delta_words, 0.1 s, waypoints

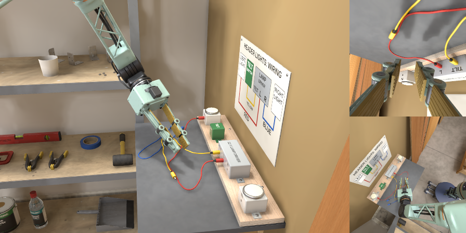R 13 586 938, 54 59 -60, 75 0 66, 32. Camera 689, 0 46 89, 100 0 0

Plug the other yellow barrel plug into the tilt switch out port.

R left 26 down 20 near 15 cw 18 close 11
